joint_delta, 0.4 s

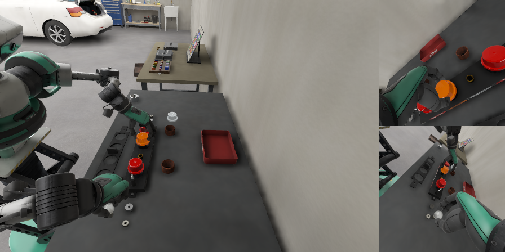R joints 102 69 -80 82 123 -86 -66, 517 -332 141, 1 0 -100, 16 99 1, 15, tips 15 32 124, 24 64 125, 6 60 125, -10 43 55, -22 42 50. L joints 85 33 -73 112 45 -92 71, 527 38 72, 0 0 -100, -100 0 0, 41, tips 16 -20 124, 24 -75 125, 6 -76 125, -10 -42 56, -22 -42 51. Torso joints 198. Base. Camera 690 -605 596, 5 81 -58, 100 -2 5

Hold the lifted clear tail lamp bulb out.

R500500500500500500500485t504520493i497484494m500498499r500501501l500500500 L500500500500500500500506t500504500i500496500m500497500r500501500l501500501 B500500500
